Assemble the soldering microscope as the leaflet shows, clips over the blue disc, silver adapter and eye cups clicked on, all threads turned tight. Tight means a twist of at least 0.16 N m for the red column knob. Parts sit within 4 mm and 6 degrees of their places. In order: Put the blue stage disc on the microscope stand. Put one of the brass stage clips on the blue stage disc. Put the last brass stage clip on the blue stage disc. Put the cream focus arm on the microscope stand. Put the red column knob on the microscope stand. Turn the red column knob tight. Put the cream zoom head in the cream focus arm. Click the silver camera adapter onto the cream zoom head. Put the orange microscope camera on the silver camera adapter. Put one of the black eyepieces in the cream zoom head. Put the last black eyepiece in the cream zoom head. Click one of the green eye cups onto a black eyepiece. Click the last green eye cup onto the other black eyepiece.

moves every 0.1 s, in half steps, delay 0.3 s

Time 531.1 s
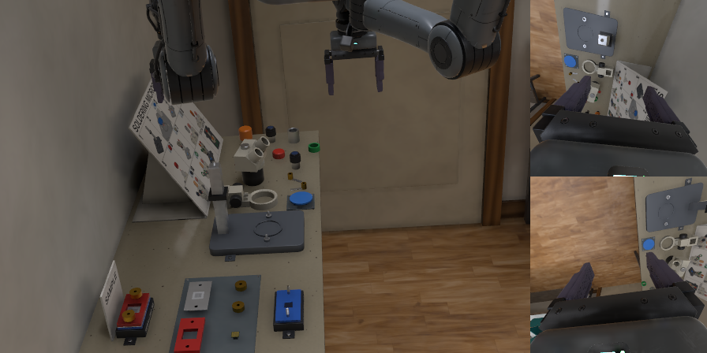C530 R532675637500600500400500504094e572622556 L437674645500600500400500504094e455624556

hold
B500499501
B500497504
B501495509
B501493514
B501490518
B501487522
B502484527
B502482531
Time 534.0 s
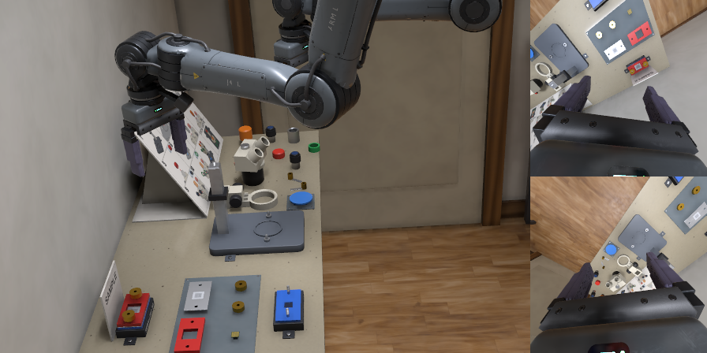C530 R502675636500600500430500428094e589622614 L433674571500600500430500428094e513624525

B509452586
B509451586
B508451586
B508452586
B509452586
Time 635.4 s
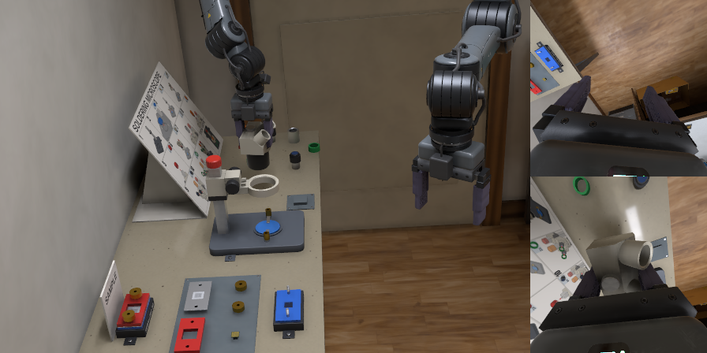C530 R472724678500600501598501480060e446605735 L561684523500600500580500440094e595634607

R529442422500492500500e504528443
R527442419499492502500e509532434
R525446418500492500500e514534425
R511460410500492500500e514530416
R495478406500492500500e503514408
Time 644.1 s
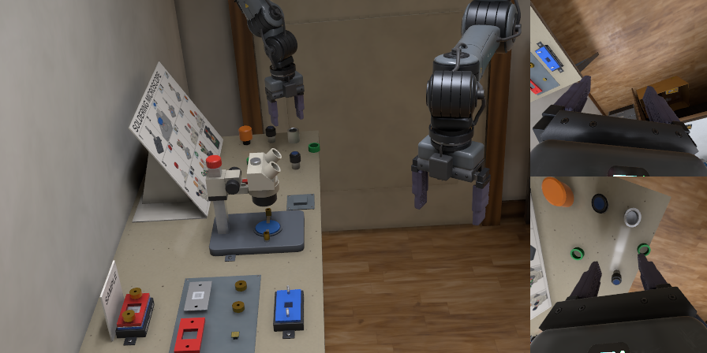C530 R492735732500600500591500541066e450601746 L560684524500600500580500440094e595634607

R506516535500496500500
R501510519
R503504511503498499500
R502502505
R498502499500500500500
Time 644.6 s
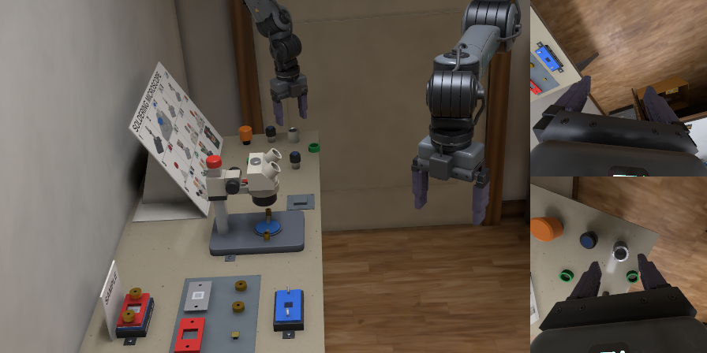C530 R494743747500600499589501546066e457606748 L560684523500600500580500440094e595634607

R500500500
hold
R500504500500500500482
R500524500
R500542500
R501548498
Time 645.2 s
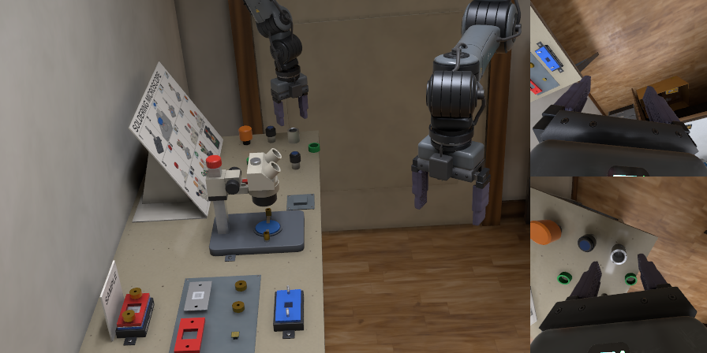C530 R494743748500600500588500547066e457606748 L560684523500600500580500440094e595634607

R500542500
R500530500
R500520500
R500512500
R500506500
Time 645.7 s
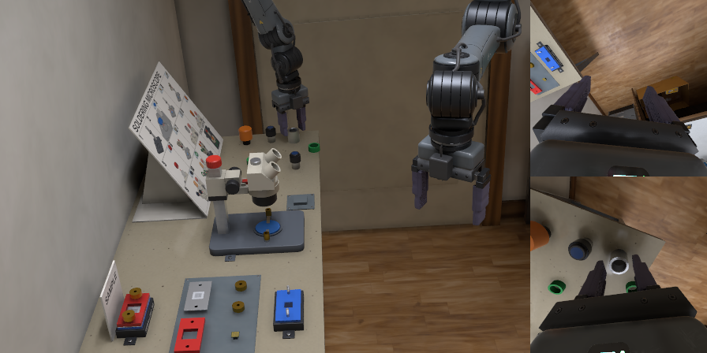C530 R494753748500600500588500547048e464613745 L561684523500600500580500440094e595634607

R499502502
hold
hold
hold
R500500500500500500460
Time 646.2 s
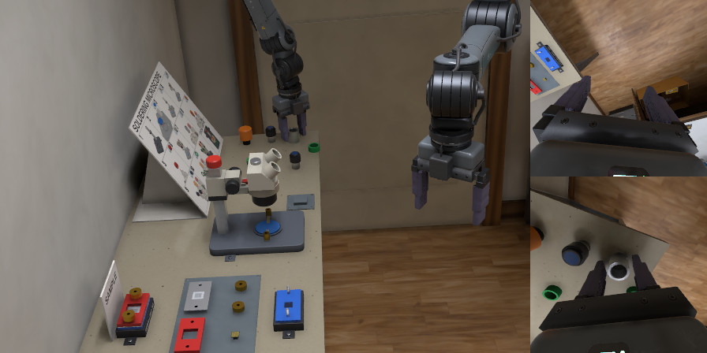C530 R494756748500600500588500547048e466616744 L561684523500600500580500440094e595634607

R500500500500500500460
R500500500500500500460
hold
R500500500500500500464
hold
R499478493
R496438482
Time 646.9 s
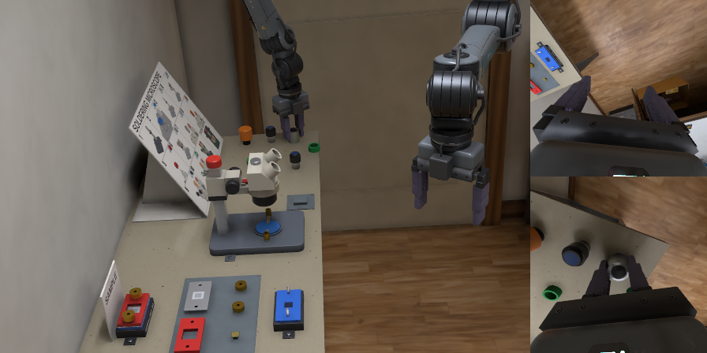C530 R494756748500600500588500547033e466616744 L560684523500600500580500440094e595634607

R490420460
R486428430
R486440410
R484444404e457468487
R484444409e460470485
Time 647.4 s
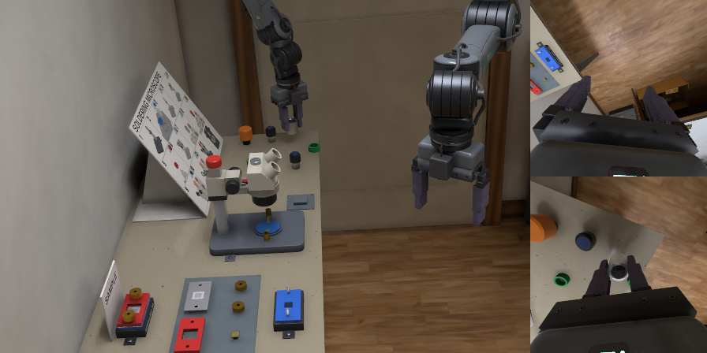C530 R494747745500600501588500547033e458608746 L561684523500600500580500440094e595634607

R484444409e467474486
R484444409
R482444408499500502500
R484444409
R484444409
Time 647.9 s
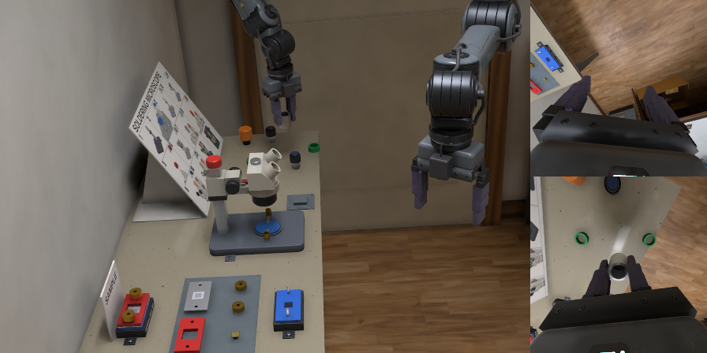C530 R489729719500600500588500547033e446598744 L560684523500600500580500440094e595634607

R484444409
R484444409
R484444409
R483444411e487516449
R484446409
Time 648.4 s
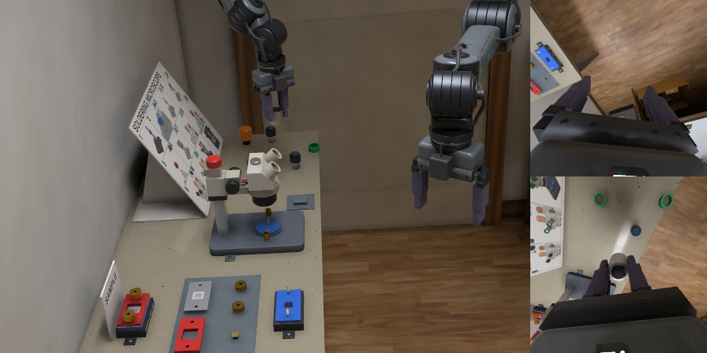C530 R485713694499600500588501547033e441595739 L560684523500600500580500440094e595634607

R483450406
R483460403
R482474401502500501500
R481492398
R482510396
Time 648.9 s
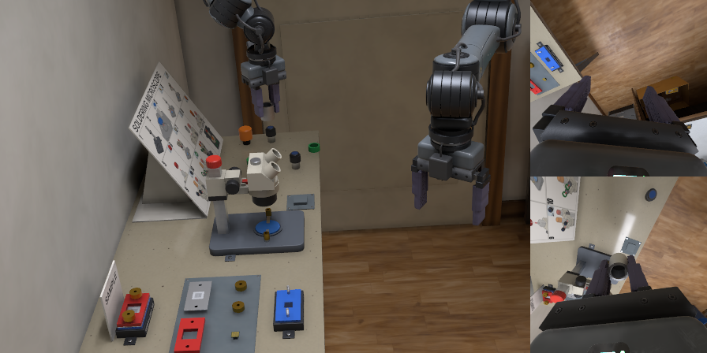C530 R481700671499600499588501547033e438600726 L560684523500600500580500440094e595634607

R483520403
R486524414
R489522432
R492516452
R493510471
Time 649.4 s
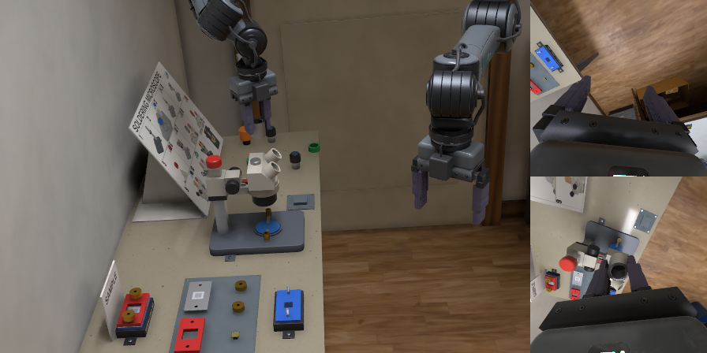C530 R476697641499600500588501547033e441609703 L560684523500600500580500440094e595634607

R495504484
R499502493
hold
hold
hold
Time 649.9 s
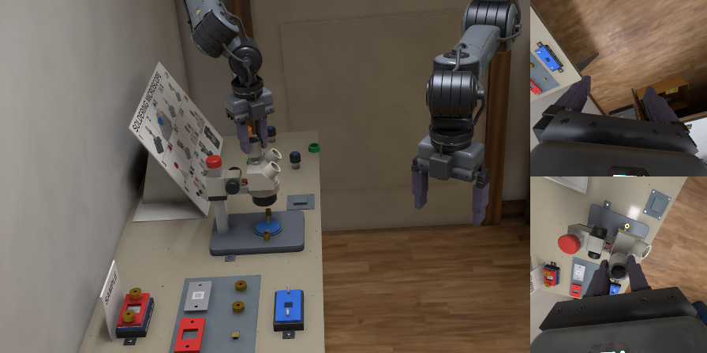C530 R474701629499600500588501547033e444611693 L560684523500600500580500440094e595634607

hold
R500502500
R500506500
R500508500
R500508500
R500510500
R500510500
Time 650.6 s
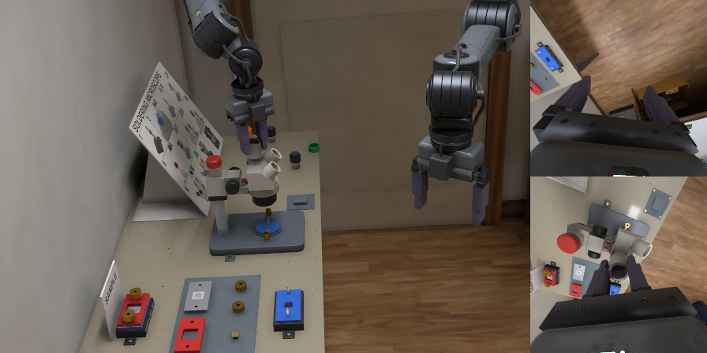C530 R474702629499600500588501547033e444612693 L560684523500600500580500440094e595634607

R500510500
R500508500
R500510500
R500512500
R500500500
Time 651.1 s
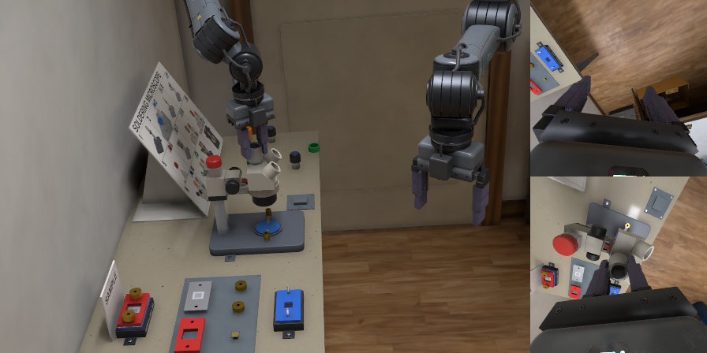C530 R474705628499600500588501547033e445612693 L560684523500600500580500440094e595634607

hold
hold
hold
hold
hold
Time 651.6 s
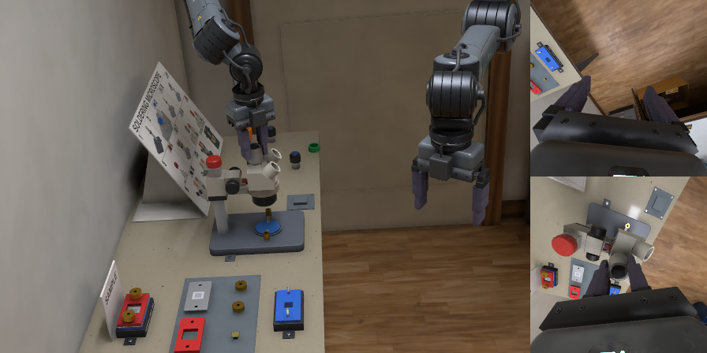C530 R474705629499600500588501547033e445613693 L560684523500600500580500440094e595634607

R500506500501500503500
R499510502
R501516503
R501522503
R501524503
R501526503
R501524503
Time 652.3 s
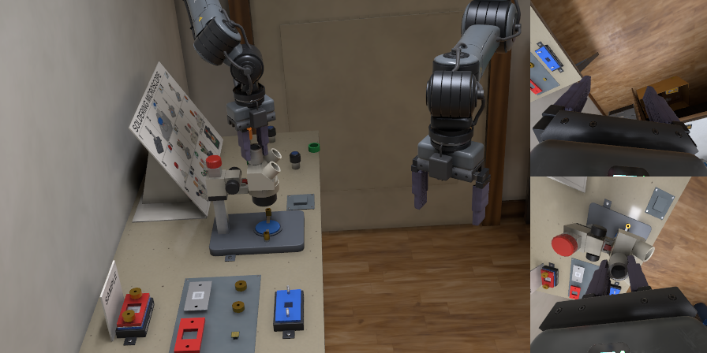C530 R474705628498600500588502547033e445613692 L560684523500600500580500440094e595634607

R503524504
R503526504
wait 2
R501520503
R501512503
R500506500
R500500500
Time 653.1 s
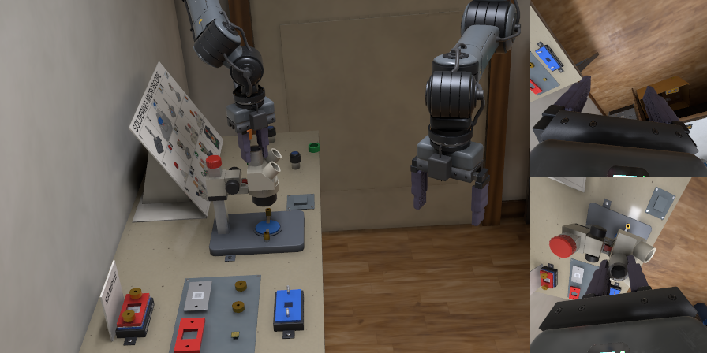C530 R474706628498600500588502547033e446613692 L560684524500600500580500440094e595634607

R500496500
R500494500
hold
hold
hold
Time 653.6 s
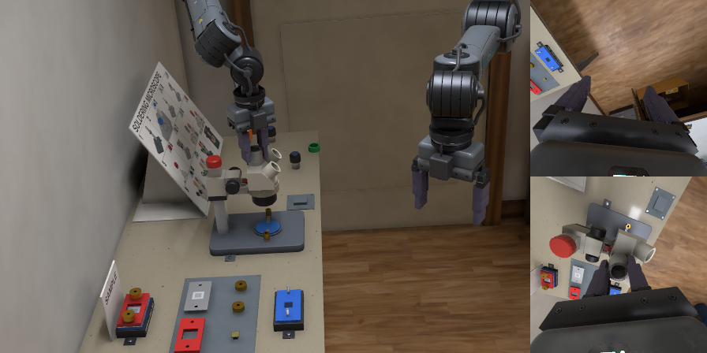C530 R474706629497600500588502547033e445613693 L561684523500600500580500440094e595634607

R498498499
R498502499
R500502500
hold
hold
R500502500500500500510
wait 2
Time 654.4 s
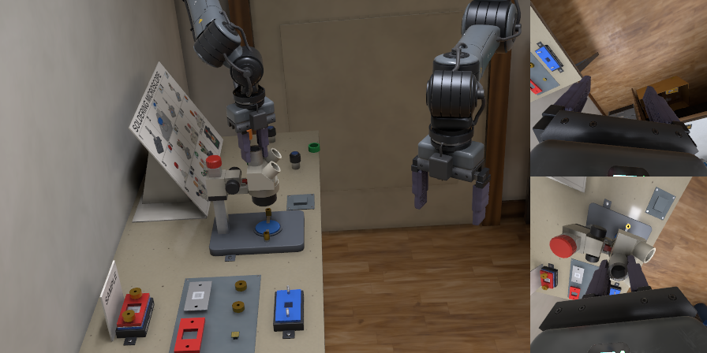C530 R474706629498600500588502547033e446613693 L560684523500600500580500440094e595634607

hold
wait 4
R501458507
R499418518500502500500e462460502
R491430552500504500500e444440522
R487460589500506500500e453448561
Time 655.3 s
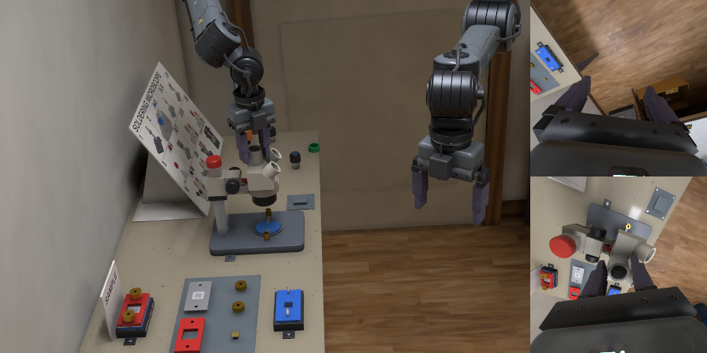C530 R474707629498600500588502547043e446613692 L560684523500600500580500440094e595634607

R489480611503506499500
R489490611501506498500
R487502605500506500500
R486516607500506500500
R489530602501506498500
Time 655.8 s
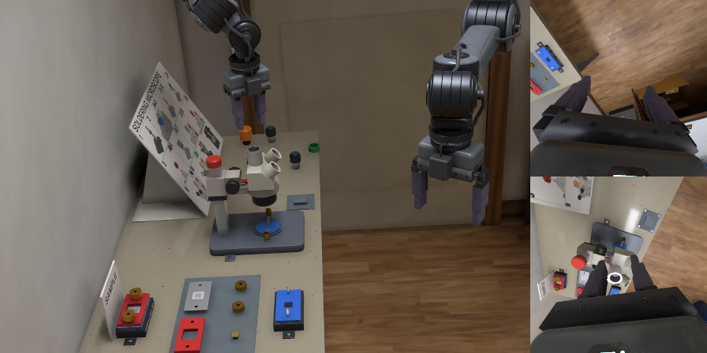C530 R472693643498600500590502544043e435602705 L560684524500600500580500440094e595634607

R489540599500506500500
R491548595498506499500
R489550594498506499500
R489550594500506500500
R489552594500506500500
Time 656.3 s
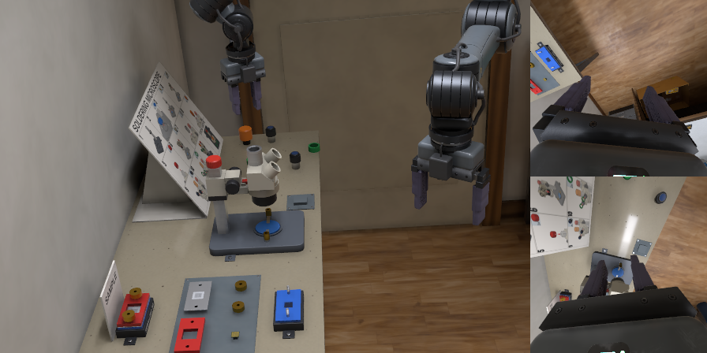C530 R469697671498600501592501539043e434591729 L560684524500600500580500440094e595634607

R490552593498506499500
R490552593498506499500
R490550593498506499500
R490550593500508500500
R489550594500506500500
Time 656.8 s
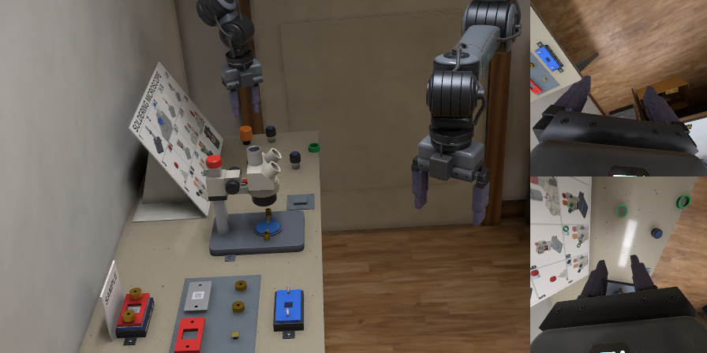C530 R466712700499600501594501533043e436584742 L561684523500600500580500440094e595634607

R490552593500506500500
R490552593500506500500
R491550591500506500500
R490544584500506500500
R492538571500506500500
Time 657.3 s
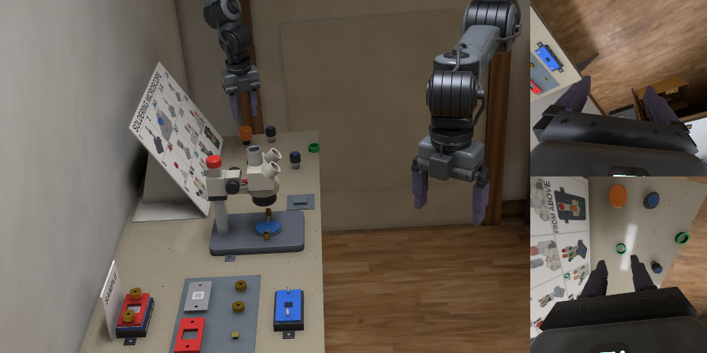C530 R462726726499600500596501527043e440586747 L560684524500600500580500440094e595634607

R495530554
R497520537500502500500
R497510521
R499506511
R498502503
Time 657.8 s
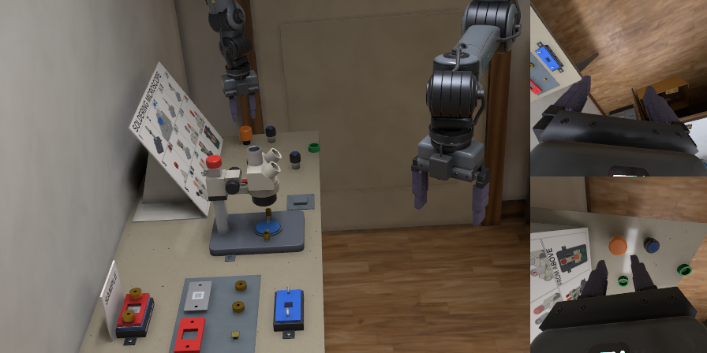C530 R460738747500600500597500523043e446593748 L561684524500600500580500440094e595634607

hold
hold
hold
R500500500500500500510
hold
hold
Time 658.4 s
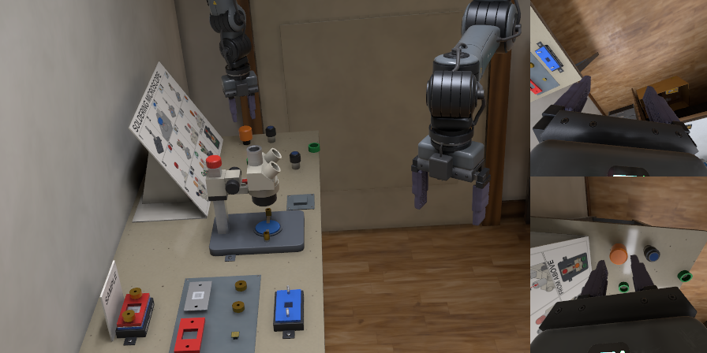C530 R460739750500600500598500522043e447595749 L560684523500600500580500440094e595634607

hold
hold
hold
R501514498
R500538500
R501550498
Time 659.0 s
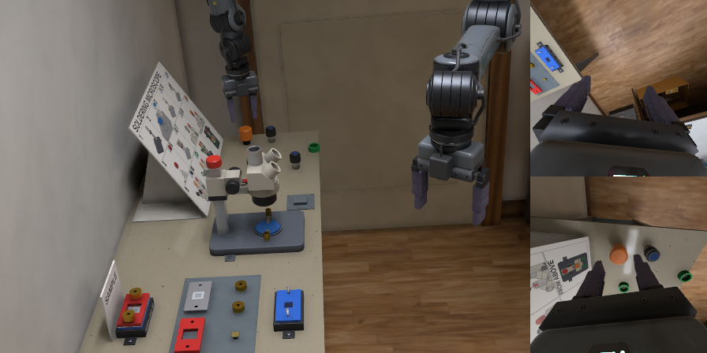C530 R460739750500600500598500522053e447595749 L560684523500600500580500440094e595634607

R500546500
R500536500
R500526500
R500518500
R499510502
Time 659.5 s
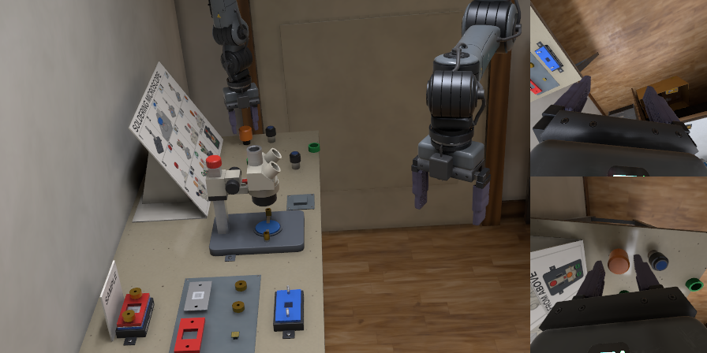C530 R460748750500600500598500522053e452603746 L561684523500600500580500440094e595634607

R500504500
hold
hold
R500500500498500499460
R500500500498500499460
R499500502500500500460
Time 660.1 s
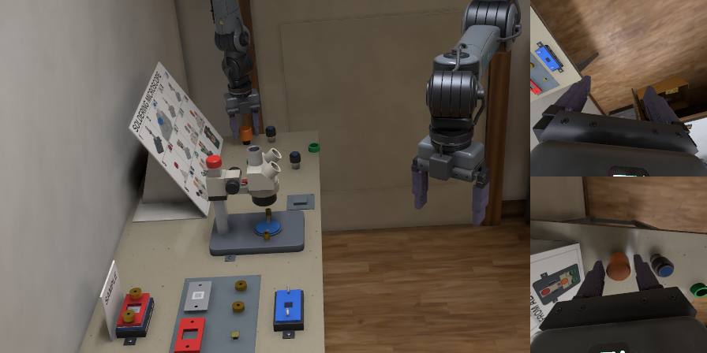C530 R460753750500600500598500522053e455608744 L560684523500600500580500440094e595634607

R500500500
hold
R500500500500500500462
hold
hold
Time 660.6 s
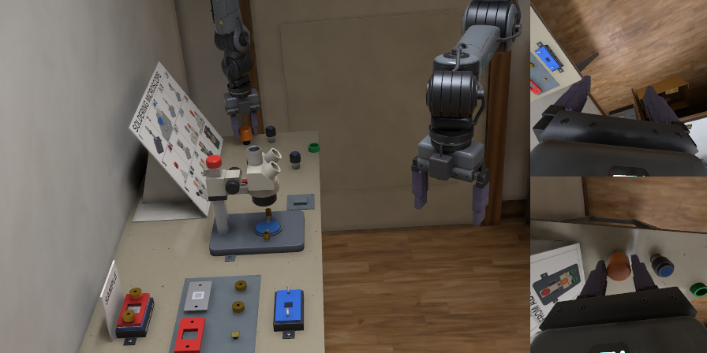C530 R460753750500600500598500522038e455608744 L560684523500600500580500440094e595634607

R500478496
R502440485e456442514
R501420466
R504426438
R512438417
R511444410
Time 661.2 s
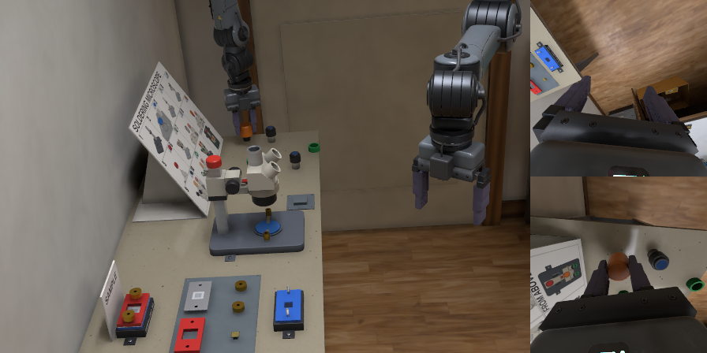C530 R460747748500600500598500522037e451602746 L561684523500600500580500440094e595634607

R509444414
R510442416500500500500
R510442416
R510444416
R510444416
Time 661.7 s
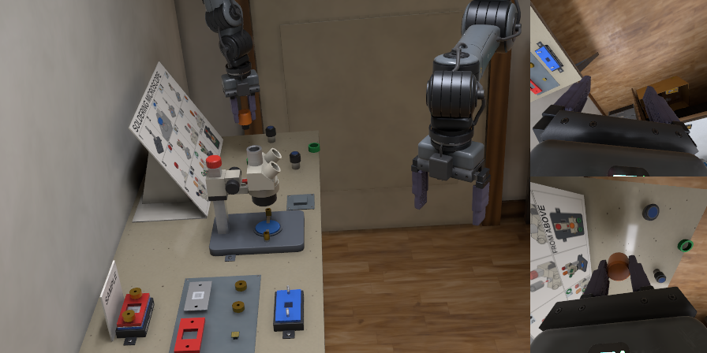C530 R462731730500600500598500522037e441588746 L560684523500600500580500440094e595634607

R510444416
R509444414
R509444414
R511442415
R510442416502500501500
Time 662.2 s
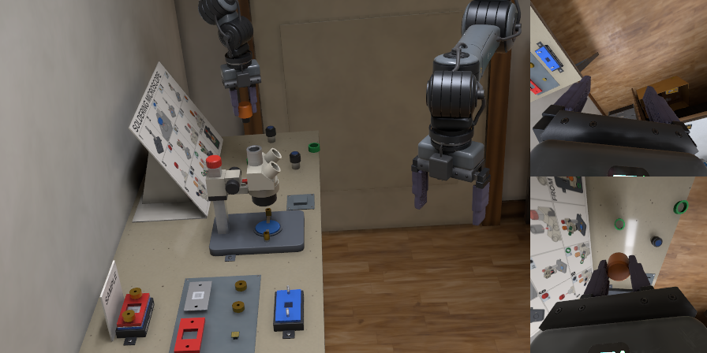C530 R465713705499600500598501522037e437582744 L560684523500600500580500440094e595634607

R510444416
R511444415e486528447
R509446414
R508452411
R512462408
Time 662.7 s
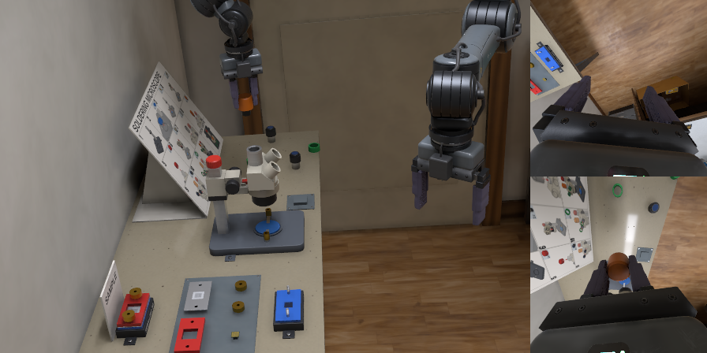C530 R468697681499600500598501522037e434586737 L560684523500600500580500440094e595634607

R512476404e497538402
R511494401e492520386
R511510401e492504379
R511518406499500502500e496496388
R510520416e505496404
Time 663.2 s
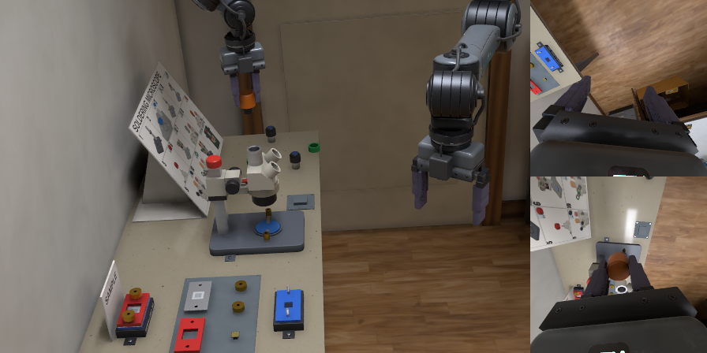C530 R471686656499600500598501522037e433596715 L561684524500600500580500440094e595634607

R506518435e510502432
R505514455
R504510472
R502504485
R499502493
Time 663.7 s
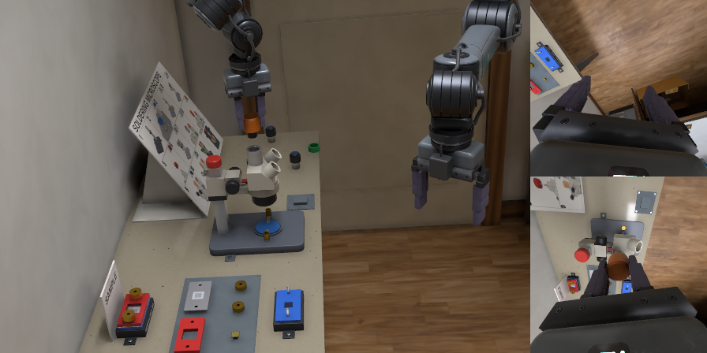C530 R474690632498600500598502522037e433596688 L561684523500600500580500440094e595634607

hold
hold
hold
R502502501
R502506501
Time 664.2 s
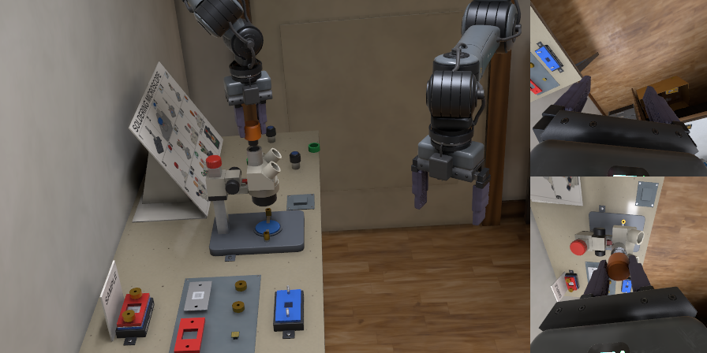C530 R474691628498600500598502522037e434597684 L560684523500600500580500440094e595634607

R500510500
R500510500
R500510500
R499510502
R499512502
R500512500
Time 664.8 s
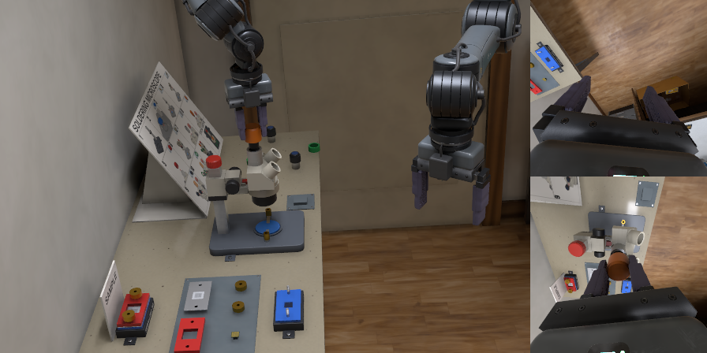C530 R474693628498600500598502522037e435598684 L560684523500600500580500440094e595634607

R500512500
R500510500
R500510500
R500510500
R500510500
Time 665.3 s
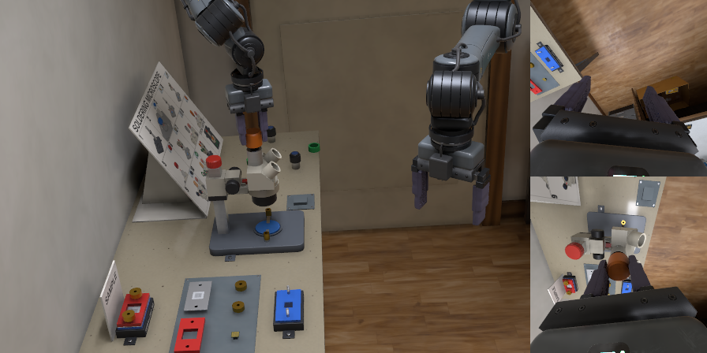C530 R474696628498600500598502522037e436600685 L561684523500600500580500440094e595634607

R500510500
R500508500
hold
R500500500
hold
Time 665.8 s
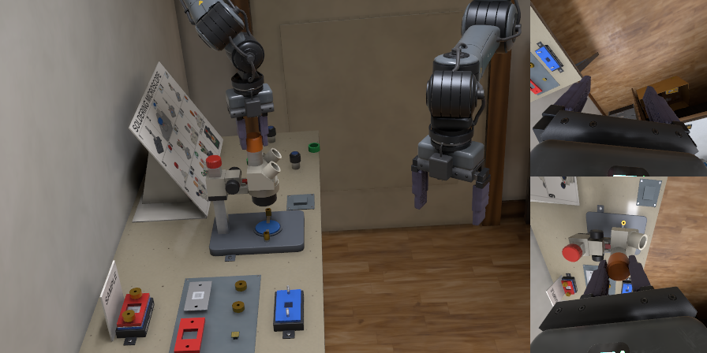C530 R474699628498600500598502522037e436600685 L560684524500600500580500440094e595634607

hold
hold
hold
hold
R500500500500500500510
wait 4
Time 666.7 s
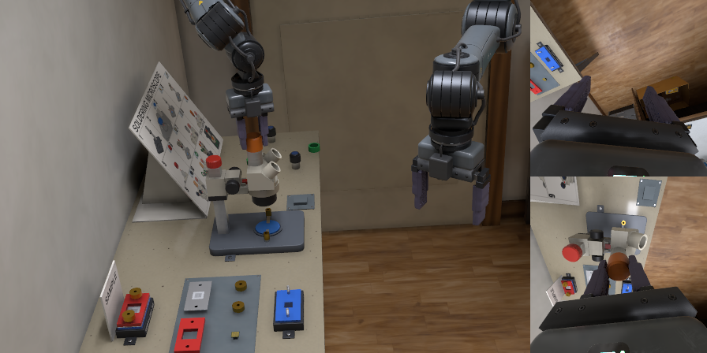C530 R474699628498600500598502522037e436601685 L560684523500600500580500440094e595634607

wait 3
R503458504
R504422514e475462500
R510434544500502500500e471456516
R520466580500506500500e478474543
R526496597501508498500
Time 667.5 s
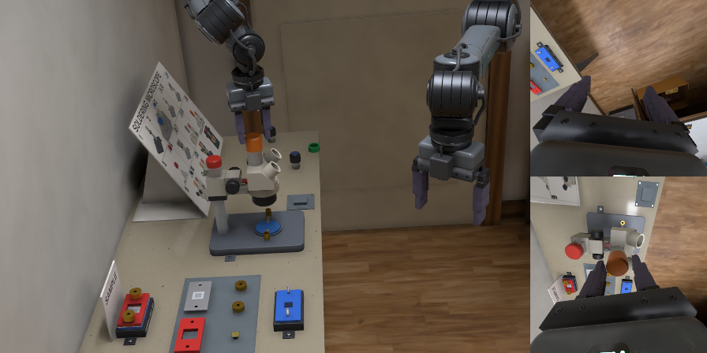C530 R475693629499600500598502522047e435599685 L561684523500600500580500440094e595634607

R526516597501508498500
R523536586500508500500
R522554581500508500500
R520564575500508500500
R519566572500506500500
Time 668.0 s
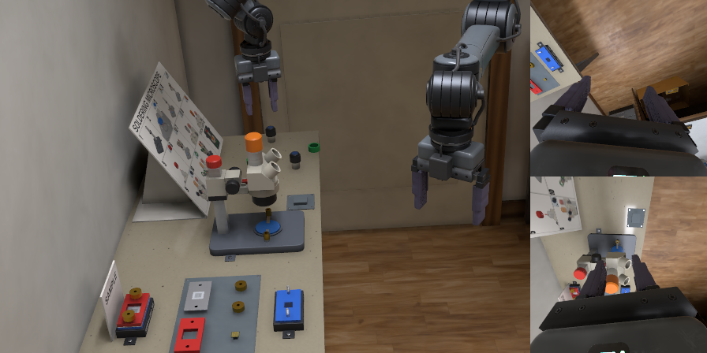C530 R480688651499600500599501516047e430594697 L560684523500600500580500440094e595634607

R519568572500506500500
R519568572501508498500
R518566571499508497500
R518566570498506499500
R519566572500506500500
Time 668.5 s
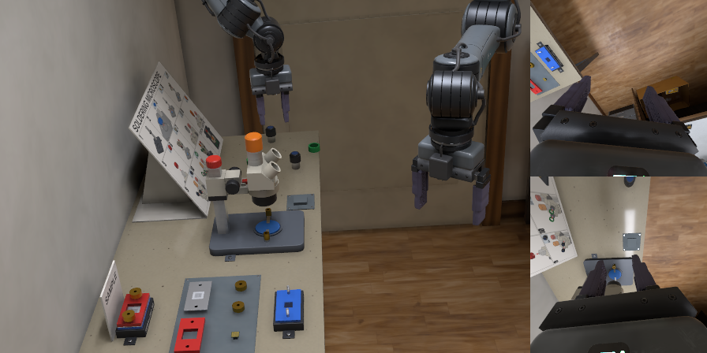C530 R485707671499600501600501509047e433598713 L561684523500600500580500440094e595634607

R520568571498508499500
R518568570498508499500
R518566570500508500500e523526508
R518558563500506500500e524526502
R514550553498506499500e525524505
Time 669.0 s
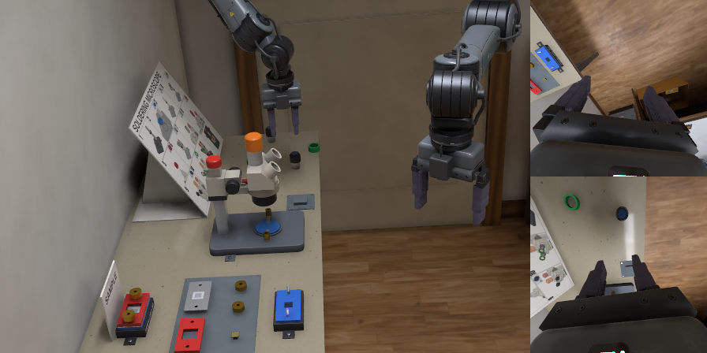C530 R491725691500600501600500502047e439603722 L560684523500600500580500440094e595634607

R510538540
R508526527500502500500
R506514515500502500500
R502508508
hold
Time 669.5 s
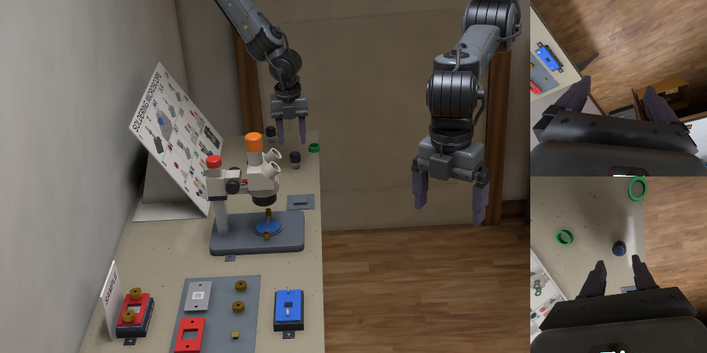C530 R494739706500600500600500497047e445609724 L561684524500600500580500440094e595634607

hold
hold
R500522500
R500544500
R503548499
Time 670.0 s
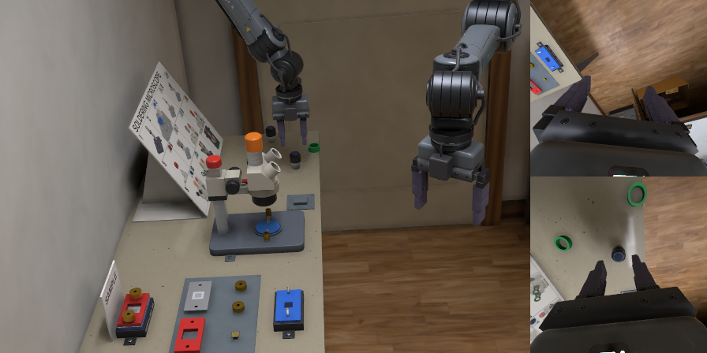C530 R495741708500600500600500497047e447611725 L560684523500600500580500440094e595634607

R500540500
R499530502
R501520498
R501512498
hold
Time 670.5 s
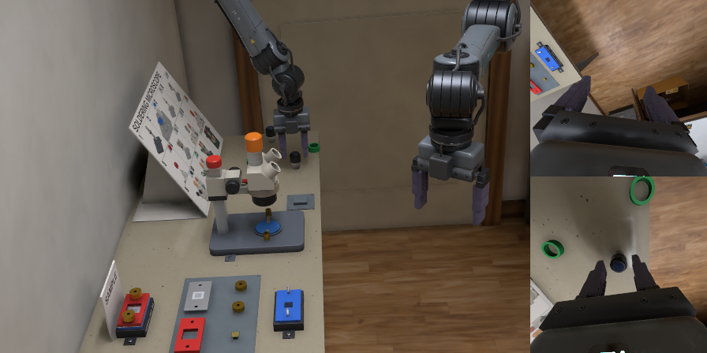C530 R495751708500600500600500497047e452616722 L560684523500600500580500440094e595634607

R499502502
hold
hold
hold
R500500500500500500460
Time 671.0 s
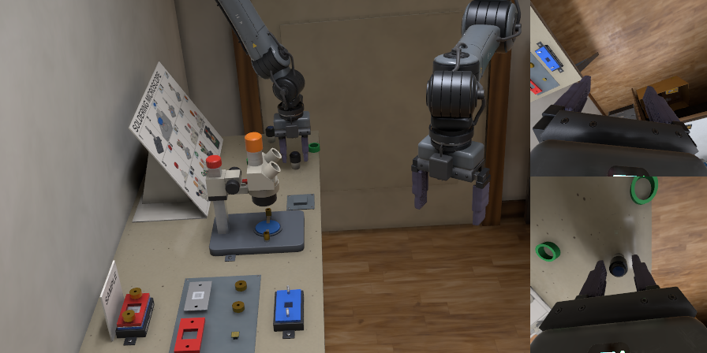C530 R495753708500600500600500497047e454618721 L560684523500600500580500440094e595634607

R500500500500500500460
R500500500500500500460
hold
R500500500500500500465
hold
R501478494501500503500e485490498
R502438480502500505500e464470507
R504420456500500512500e463468505
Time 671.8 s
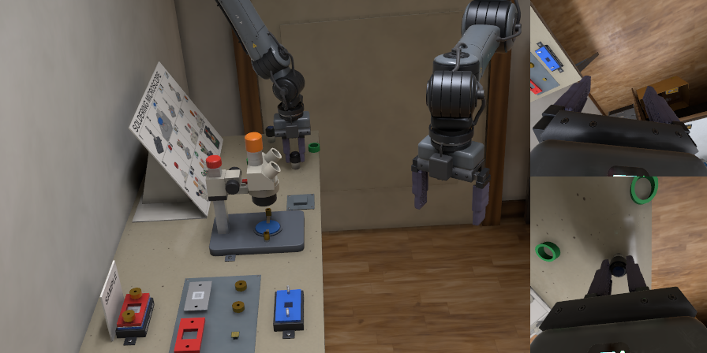C530 R495753708500600500600500497028e454618721 L560684523500600500580500440094e595634607

R508432431499500518500e484490487
R515444410501500523500e502510471
R517446404503500524500e511520467
R513446407500500525500
R512448408500500525500
